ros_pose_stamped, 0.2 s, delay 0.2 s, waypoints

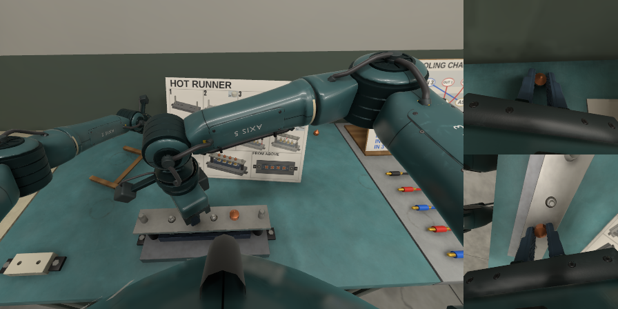R 314 77 121, 0 -1 -100, 84 55 0, 20. L 745 248 18, 69 -18 -70, -25 -97 0, 19. Base. Camera 110 -2 508, 70 -2 -71, -3 -100 0
right_pose: {position: {x: 0.3138, y: 0.0771, z: 0.1209}, orientation: {x: 0.477, y: 0.879, z: -0.004, w: 0.005}}
right_gripper: {position: 0.0197}
left_pose: {position: {x: 0.7448, y: 0.2479, z: 0.0182}, orientation: {x: 0.915, y: -0.119, z: 0.382, w: 0.049}}
left_gripper: {position: 0.0194}
base: {forward: 0.0000, left: 0.0000, turn_left: 0.000}

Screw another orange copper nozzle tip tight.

right_pose: {position: {x: 0.3142, y: 0.0771, z: 0.1213}, orientation: {x: 0.669, y: 0.743, z: -0.002, w: 0.002}}
right_gripper: {position: 0.0005}
left_pose: {position: {x: 0.7450, y: 0.2475, z: 0.0184}, orientation: {x: 0.916, y: -0.118, z: 0.379, w: 0.049}}
left_gripper: {position: 0.0000}
base: {forward: -0.0005, left: 0.0001, turn_left: 0.000}
